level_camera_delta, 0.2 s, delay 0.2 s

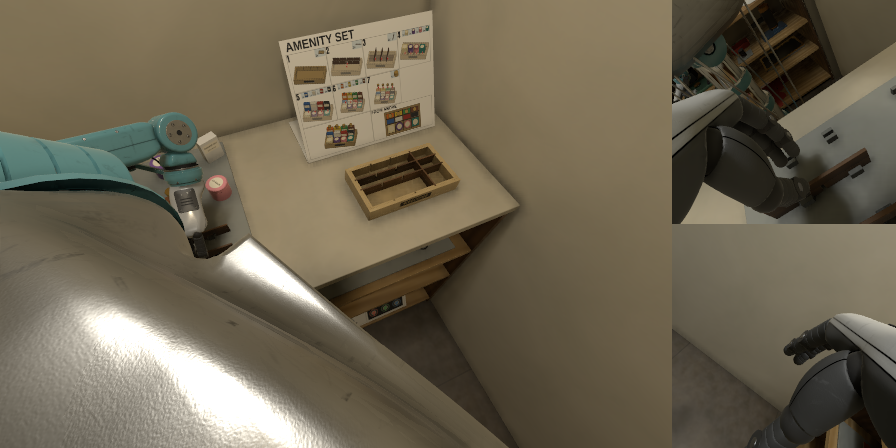R 312 738 -195, 0 100 0, 93 0 36, 96, tips 15 -12 123, 21 106 124, 4 106 125. L -290 537 285, -16 98 -8, -41 0 91, 22, tips 15 -28 124, 24 -65 126, 6 -65 125. Base. Head 40 58. Camera 1470, 0 85 53, 100 0 0

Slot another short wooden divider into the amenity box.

Rt500500500 L471508488500502501499t500500500i500500500m500500500 B500500500 E499500
